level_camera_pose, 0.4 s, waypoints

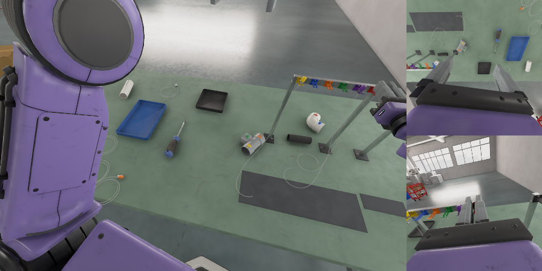R 484 289 409, 19 0 98, 98 0 -19, 11. L 71 92 401, 0 100 0, -91 0 42, 94. Base. Head 25 50. Camera 615, 0 77 64, 100 0 0
R621572352519500598598500481011 L518523350500600500409500542094 B500500500 E500500

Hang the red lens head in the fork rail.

R621573353519500598598500481000
